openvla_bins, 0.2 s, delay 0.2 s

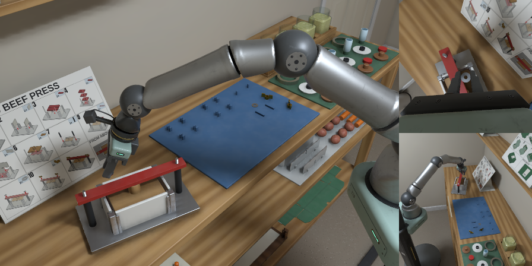R -238 93 1044, -42 74 52, -15 -62 77, 22. Base. Camera 892, -1 -78 -63

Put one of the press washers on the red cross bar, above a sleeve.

115 136 114 128 129 128 0 128 128 128
